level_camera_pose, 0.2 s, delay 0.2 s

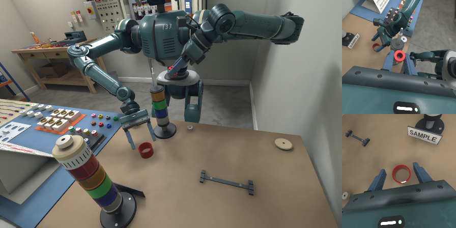R -164 435 415, 30 67 -68, -92 2 -39, 74. L -18 206 534, -73 67 12, 16 0 99, 27. Base. Camera 500, -8 60 80, 99 13 0
R459609354530567432408502461074 L495552383427567512516500599027 B500500500

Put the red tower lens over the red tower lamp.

L490541384425566505506500600023
